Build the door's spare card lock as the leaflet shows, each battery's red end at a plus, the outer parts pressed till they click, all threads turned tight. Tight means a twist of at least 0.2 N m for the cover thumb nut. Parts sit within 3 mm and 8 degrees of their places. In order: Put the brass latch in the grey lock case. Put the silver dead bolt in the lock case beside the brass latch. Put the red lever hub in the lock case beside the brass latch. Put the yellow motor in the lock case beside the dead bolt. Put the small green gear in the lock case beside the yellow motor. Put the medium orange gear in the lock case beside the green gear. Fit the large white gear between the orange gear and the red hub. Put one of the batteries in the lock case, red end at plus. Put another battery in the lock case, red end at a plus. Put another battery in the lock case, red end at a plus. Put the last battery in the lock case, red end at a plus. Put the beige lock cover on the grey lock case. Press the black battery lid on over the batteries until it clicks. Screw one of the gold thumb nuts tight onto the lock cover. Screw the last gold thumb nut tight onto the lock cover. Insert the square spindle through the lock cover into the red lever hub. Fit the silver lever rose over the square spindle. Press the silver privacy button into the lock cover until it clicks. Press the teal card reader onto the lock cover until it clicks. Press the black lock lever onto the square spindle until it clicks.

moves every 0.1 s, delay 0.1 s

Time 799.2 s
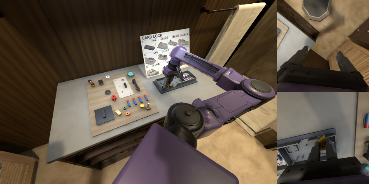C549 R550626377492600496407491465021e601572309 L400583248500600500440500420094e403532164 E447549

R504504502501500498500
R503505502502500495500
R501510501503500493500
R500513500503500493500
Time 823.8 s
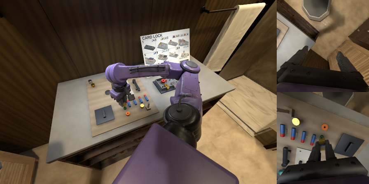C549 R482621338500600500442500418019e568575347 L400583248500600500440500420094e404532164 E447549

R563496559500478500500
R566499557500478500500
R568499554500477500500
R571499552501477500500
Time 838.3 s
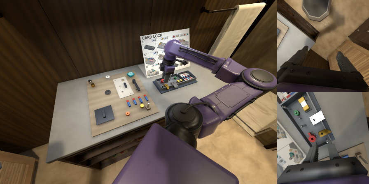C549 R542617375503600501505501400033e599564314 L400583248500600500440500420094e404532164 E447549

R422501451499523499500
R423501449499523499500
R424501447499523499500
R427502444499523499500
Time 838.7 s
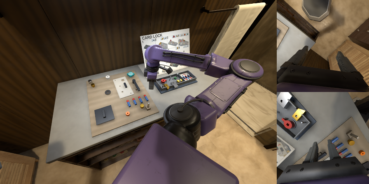C549 R515617359505600499477501403033e590561327 L400583248500600500440500420094e404532164 E447549

R431502440499523499500e453530553
R436505435499523500500
R442509431499523500500
R452516434499521500500
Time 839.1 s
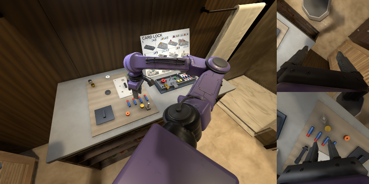C550 R495619340506600497454500411033e575571342 L400583248500600500440500420094e404532164 E447549

R464524441499519499500
R476525456499515500500
hold
R495509488
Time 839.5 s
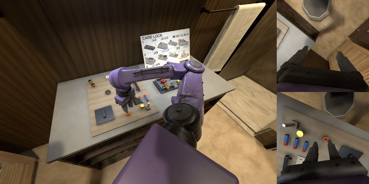C549 R485626324506600496439500420033e563579350 L400583248500600500440500420094e404532164 E447549

hold
hold
hold
R500510500
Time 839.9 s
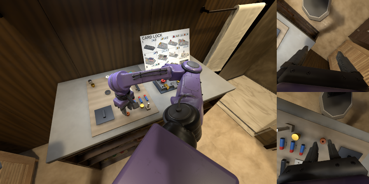C549 R485626323505600495438500421033e562579350 L400583248500600500440500420094e404532164 E447549

R500520500
R500525499
R500522499
R500514499
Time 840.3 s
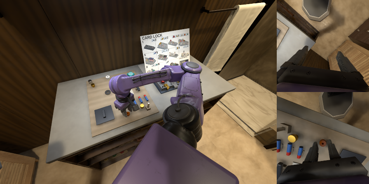C549 R485632323505600495439500421033e562580350 L400583248500600500440500420094e403532164 E447549

R500507500
hold
R500500500500500500467
hold
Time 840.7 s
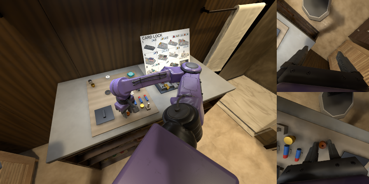C549 R485634323505600495439500421033e563581350 L400583248500600500440500420094e404532164 E447549

hold
hold
R500497500
R500486501500499500500
R502472504500497500500
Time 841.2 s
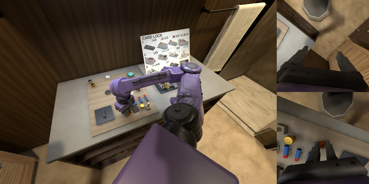C549 R485634323505600495438500421022e562581350 L400583248500600500440500420094e404532164 E447549

R506456512500492500500
R512446523500488500500
R522445537500484499500
R532450548500482499500
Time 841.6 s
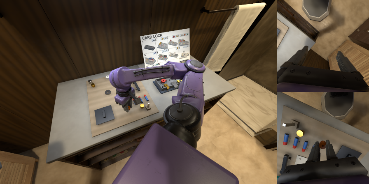C549 R488619329505600496447499415022e566576348 L400583248500600500440500420094e404532164 E447549

R544462556500480499500
R553474559500480500500
R561486558500480500500
R566494555500480500500
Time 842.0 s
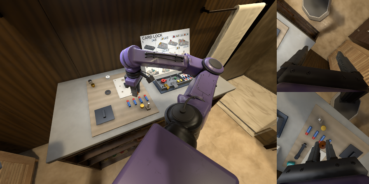C549 R500609344506600497464499407022e577571342 L400583248500600500440500420094e404532164 E447549

R570498552501480499500
R572500550501480499500
R574501548501480499500
R574501547500480499500
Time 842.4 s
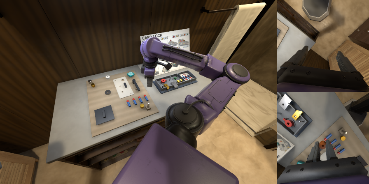C549 R523608361506600499487500401022e593568324 L400583248500600500440500420094e404532164 E447549

R574501547500480499500
R573502548500480499500
R571506551501480499500
R568513553501480499500
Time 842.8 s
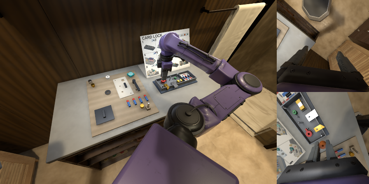C549 R545608376506600500508499400022e598573317 L400583248500600500440500420094e403532164 E447549

R561524554501480499500
R554534552501480499500
R540543543501482499500
R527546532501485499500
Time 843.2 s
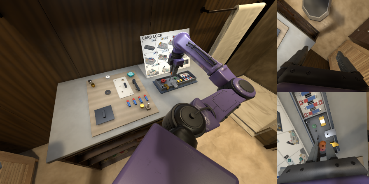C549 R561615390506600501526499403022e597578318 L400583248500600500440500420094e403532164 E447549

R515536518501490499500
R507521509501494499500
hold
hold
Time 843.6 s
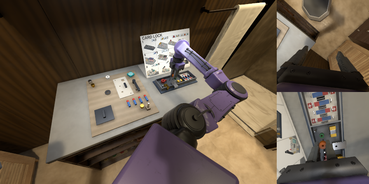C550 R566626396507600502537500407022e596584319 L400583248500600500440500420094e403532164 E447549

hold
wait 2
R501506499
R502512499
R502516499
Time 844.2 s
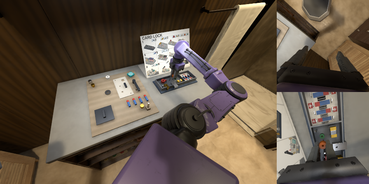C549 R566626396507600503537500407022e596584319 L400583248500600500440500420094e404532164 E447549

R501516499
R501514500
R500512500
R500508500
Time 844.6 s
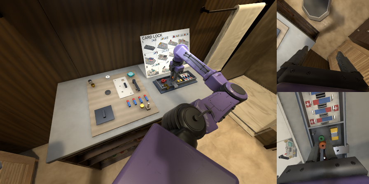C549 R567631396507600502537500407022e596585318 L400583248500600500440500420094e403532164 E447549

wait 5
R501501500
hold
hold
hold
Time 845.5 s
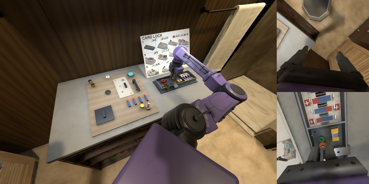C549 R567633396507600503537500407022e596586318 L400583248500600500440500420094e404532164 E447549

hold
R501502499500500500510
R501502499500500500505
hold
hold
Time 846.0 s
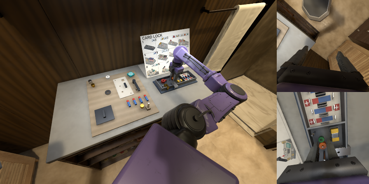C550 R567633396507600503537500407027e596586318 L400583248500600500440500420094e404532164 E447549

R500492500
R499479500
R492470498500503500500
R480469494500507500500
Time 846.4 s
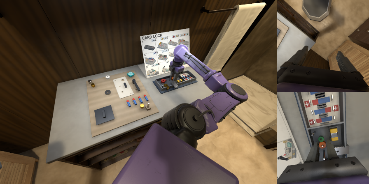C550 R567629396506600503537500407027e596585318 L400583248500600500440500420094e403532164 E447549

R460474488499514500514
R440482483499521501500
R424489481499527501500
R415495481500530501500
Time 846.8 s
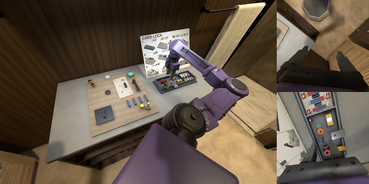C549 R552622392506600501519500402041e594579322 L400583248500600500440500420094e403532164 E447549

R411498483500531501500
R409499486500532502500
R408500490500532502500
R407500494500532502500
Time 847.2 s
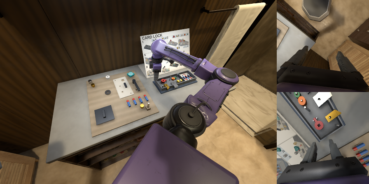C549 R524621388505600500486500401041e585575334 L400583248500600500440500420094e403532164 E447549

R407500498500532502500
R407500502500532502500
R407500507501533502500
R408500511501533502500
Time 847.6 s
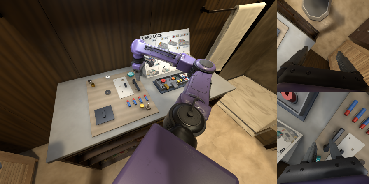C549 R499622387504600498457500410041e572574345 L400583248500600500440500420094e404532164 E447549

R408500516502533502500
R409500520502532502500
R410501524503532502500e411494512
R412504528503532501500e406498502
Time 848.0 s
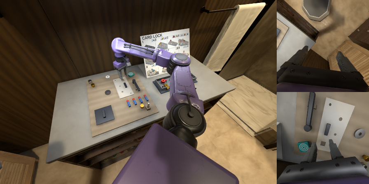C549 R467622393502600497426500433041e541571355 L400583248500600500440500420094e404532164 E447549

R419509529503530501500e405501493
R430515528502528501500e409505484
R449516522502521501500
R470511514502513501500
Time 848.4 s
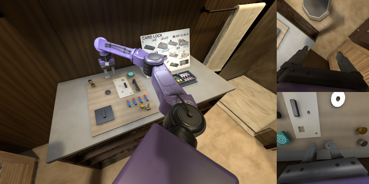C550 R444626401501600498409500458041e512572352 L400583248500600500440500420094e404532164 E447549

R487505507502506501500
hold
R501500503
R501500502
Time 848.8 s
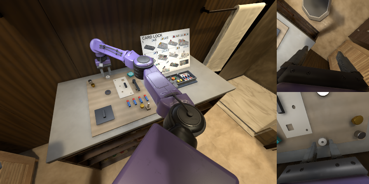C549 R441627403500600499407500463041e506573351 L400583248500600500440500420094e403532164 E447549

hold
hold
hold
R501499500
hold
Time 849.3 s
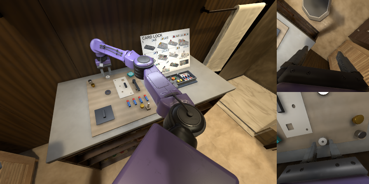C549 R441627403500600500407500463041e507573351 L400583248500600500440500420094e404532164 E447549

hold
R500499500
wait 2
R500509500
R500518500
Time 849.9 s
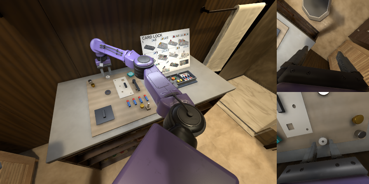C549 R441627403500600500407500463041e507573351 L400583248500600500440500420094e404532164 E447549

R500523500
R500521500
R500513500
hold
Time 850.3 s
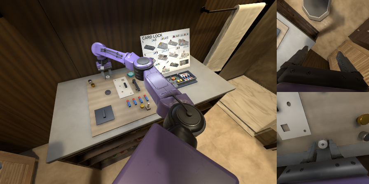C550 R441634403500600500407500463041e507575351 L400583248500600500440500420094e404532164 E447549

hold
R501500500500500500460
hold
hold
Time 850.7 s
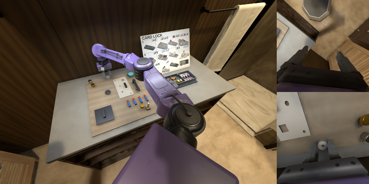C549 R441634403500600500407500463030e507575351 L400583248500600500440500420094e404532164 E447549

R500500500
R500498500
R502487499500498500500
R506473497500495500500
R519461491500488500500e536486510
R535457483500481500500e554485515
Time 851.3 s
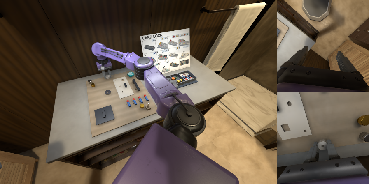C550 R442630402500600500408500460030e510573352 L400583248500600500440500420094e404532164 E447549

R553462477500476500500e575490515
R566469473500473500500e585495510
R576481472499471500500
R580488473499470499500
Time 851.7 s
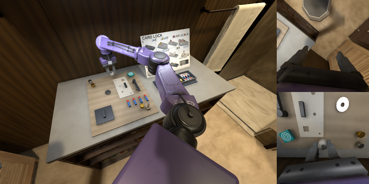C549 R454620397500600501418500442030e528570356 L400583248500600500440500420094e404532164 E447549

R582495475499470499500
R583498478499470499500
R584500482499470499500
R586500486499469499500
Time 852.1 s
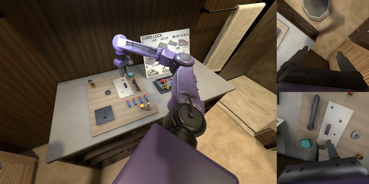C549 R482617389499600501444501417030e560572351 L400583248500600500440500420094e403532164 E447549

R586500490499469499500
R586500494499469499500
R586500499499470499500
R586501502499470499500
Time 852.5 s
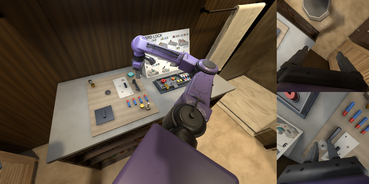C549 R508616386499600501473500404030e580575339 L400583248500600500440500420094e403532164 E447549

R586501506499470499500e541510458
R586502510500470499500
R585503514500470499500
R582505517500471500500
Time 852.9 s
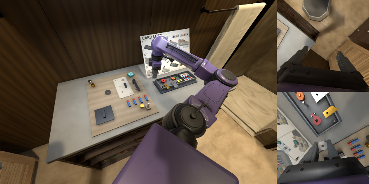C549 R534617388500600500505500400030e592578326 L400583248500600500440500420094e403532164 E447549

R573509517500473500500
R561512516500477500500
R540511511500484499500
R522507506
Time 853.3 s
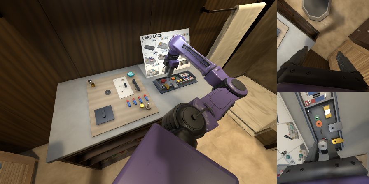C549 R557619393499600500533500405030e595583320 L400583248500600500440500420094e403532164 E447549

hold
hold
R500499500
hold
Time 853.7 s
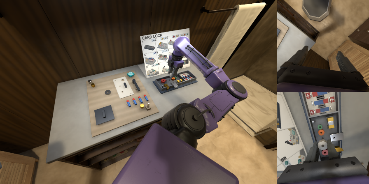C549 R560620394500600500537500407030e596583320 L400583248500600500440500420094e404532164 E447549

R500503500
R499510500
R499518500
R499522500
R500523500
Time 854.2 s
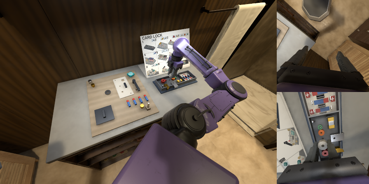C549 R560622394500600500537500407030e596584320 L400583248500600500440500420094e404532164 E447549

R500522500
R500520500
R500517500
R500513500
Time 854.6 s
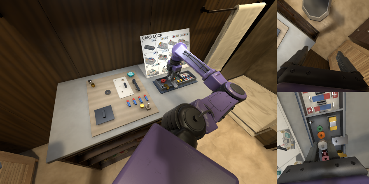C549 R560630394500600500537500407030e596586319 L400583248500600500440500420094e403532164 E447549

hold
hold
hold
hold
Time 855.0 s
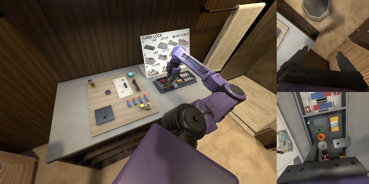C549 R560633394500600500537500407030e596587319 L400583248500600500440500420094e404532164 E447549

R500501500500500500510
R500501500500500500505
hold
hold
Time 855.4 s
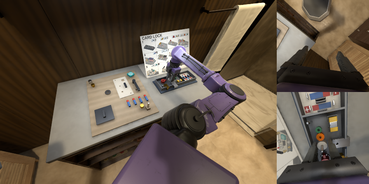C549 R560633394500600500537500407035e596587318 L400583248500600500440500420094e403532164 E447549

R500494500
R500482500
R496472497
R489470491
